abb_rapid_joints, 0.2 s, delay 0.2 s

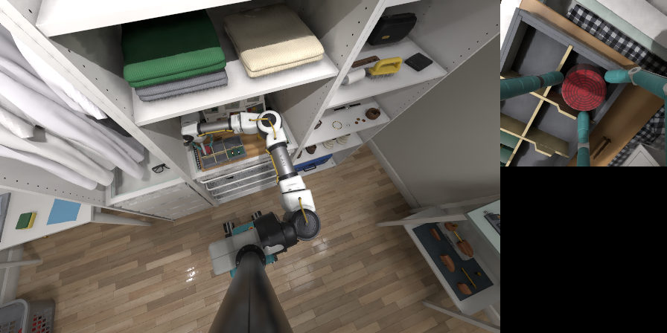R joints 99 9 -103 85 100 -79 73, 603 75 114, 0 0 -100, 100 0 0, 58, tips 0 -34 199, 31 18 199, -31 18 199. Torso joints 418. Base. Camera 42 -23 1028, 37 -13 -92, -33 -95 0
MoveAbsJ [99.4,9.1,-103.2,84.6,99.6,-79.2,73.4], vmax, fine, tool0;
g_MoveTo 58.1;
Set_thumb [0.0,-34.4,198.5];
Set_index [31.3,17.8,199.1];
Set_middle [-31.2,17.9,199.0];
Set_torso [417.7];
Set_base [0.0,0.0,0.0];

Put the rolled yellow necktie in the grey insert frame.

MoveAbsJ [101.4,11.6,-101.9,86.7,101.0,-81.1,73.0], vmax, fine, tool0;
g_MoveTo 64.7;
Set_thumb [0.0,-38.8,199.6];
Set_index [33.8,19.8,199.1];
Set_middle [-33.7,19.4,199.0];
